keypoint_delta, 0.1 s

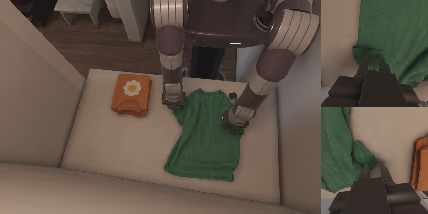R -17 865 315, -1 100 -1, -99 0 14, 33. L 221 866 215, 0 100 -1, -99 0 14, 33. Base. Camera 916, -9 94 34, 100 9 0

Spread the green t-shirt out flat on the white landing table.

R505512498501501499501501499 L497513499499500500499500500 B500500500
